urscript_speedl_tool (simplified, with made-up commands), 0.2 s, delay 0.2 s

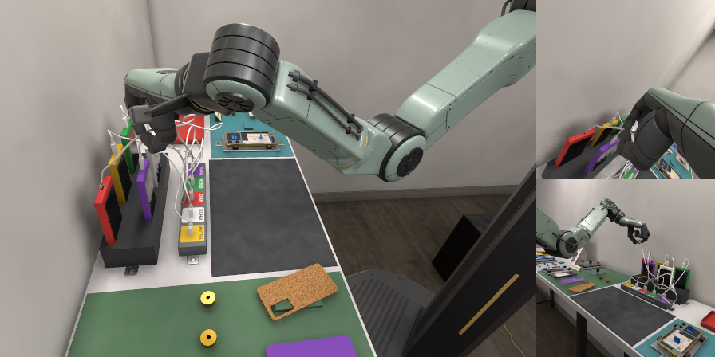R -179 279 444, -32 93 19, -60 -35 72, 0, tips 23 46 128, 25 61 130, 9 54 75, -14 52 67. Base. Camera 532, 5 61 79, 100 -9 0

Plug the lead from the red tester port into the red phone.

speedl(in_tool([0.002, 0.007, -0.004, 0.01, 0.00, -0.03]), a=5)
rq_move(255)
set_thumb([0.000, 0.000, 0.000])
set_index([0.000, 0.000, 0.000])
set_middle([0.000, 0.000, 0.000])
set_ring([0.000, 0.000, 0.000])
set_base([0.000, 0.000, 0.00])
